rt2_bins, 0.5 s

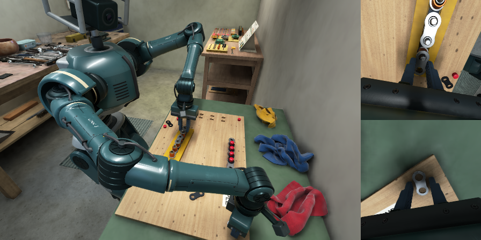R 600 -329 877, 0 0 -100, -35 -94 0, 35. L 355 27 920, 0 0 -100, -100 9 0, 23. Base. Camera 492 -609 1444, -19 78 -59, 97 24 1

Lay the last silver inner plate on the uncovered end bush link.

0 128 128 128 128 128 128 255 128 128 123 128 128 128 179 128 128 128
